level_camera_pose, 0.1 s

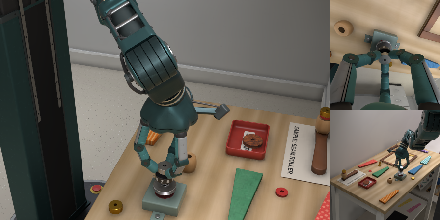R 2 618 731, -6 100 -8, -50 -10 -86, 20, tips 0 -18 151, 16 9 151, -16 9 152. Base. Camera 707, 0 56 83, 100 0 0
R501654433494600492450490414020t500500500i500500500m500500500 B500500500

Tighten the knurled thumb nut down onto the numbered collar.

R500654433496600497413495451005t500525486i467484475m536481471
